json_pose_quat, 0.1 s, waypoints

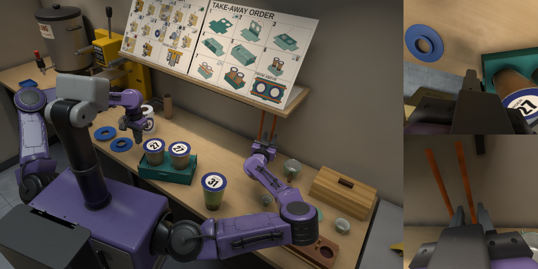R 676 -367 138, 100 -9 0, -9 -100 0, 30. L 487 171 103, -1 0 -100, -16 -99 0, 0. Base. Camera -277 -412 867, 73 28 -62, 36 -93 1
{"right": {"position": [0.676, -0.367, 0.138], "rotation": [0.033, 0.706, -0.031, 0.707], "gripper": 0.030}, "left": {"position": [0.487, 0.171, 0.103], "rotation": [0.001, 0.997, -0.080, -0.003], "gripper": 0.000}, "base": [0.000, 0.000, 0.000]}

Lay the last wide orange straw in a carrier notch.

{"right": {"position": [0.697, -0.370, 0.132], "rotation": [0.031, 0.706, -0.030, 0.707]}, "left": {"position": [0.487, 0.170, 0.103], "rotation": [-0.001, 0.996, -0.085, -0.002]}}
